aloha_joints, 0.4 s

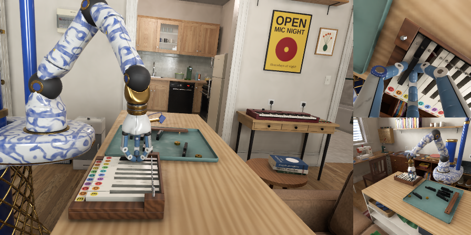R joints 11 31 -32 110 28 50 31, 416 -233 916, 3 10 -99, -1 -99 -10, 10, tips 0 -18 147, 9 6 145, -7 6 145. Torso joints 529. Base. Camera 431 -933 1209, 14 97 -22, 99 -13 8
[0.196, 0.539, -0.554, 1.914, 0.495, 0.868, 0.547, 0.07, 0.000, -0.018, 0.147, 0.009, 0.006, 0.145, -0.007, 0.006, 0.145, 0.529, 0.000, 0.000, 0.000]

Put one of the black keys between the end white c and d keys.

[0.196, 0.539, -0.554, 1.914, 0.495, 0.869, 0.547, 0.10, 0.000, -0.021, 0.146, 0.012, 0.008, 0.145, -0.009, 0.008, 0.145, 0.529, 0.000, 0.000, 0.000]
